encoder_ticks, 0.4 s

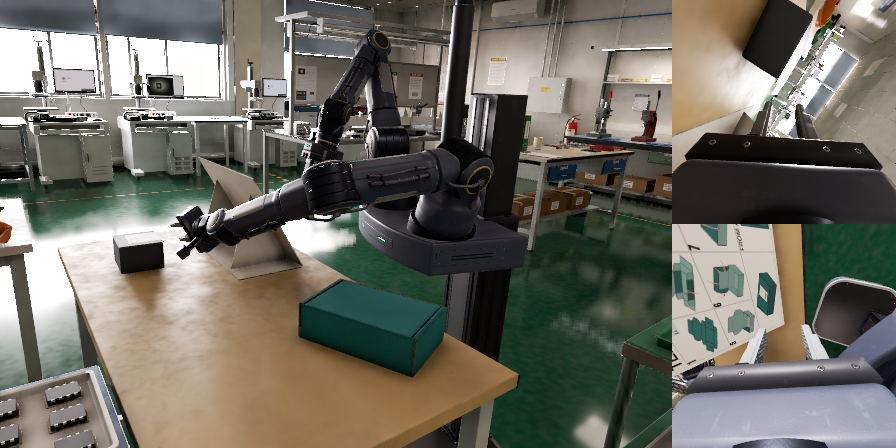R joints -84 -13 -69 146 -56 38 131, 295 -190 1011, 30 8 -95, -92 -25 -31, 50. L joints 14 89 44 66 55 13 -27, 668 -133 915, 46 -85 -26, 47 -2 88, 32. Torso joints 579. Base. Camera 655 1121 1290, -30 -91 -28, -95 30 4
1089,1903,1260,3711,1412,2476,3542,50,2203,3061,2553,2797,2673,2199,1742,32,579,0,0,2048

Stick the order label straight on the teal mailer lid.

1089,1904,1260,3712,1412,2475,3542,50,2126,3185,2592,2630,2655,2234,1701,32,579,0,0,2048
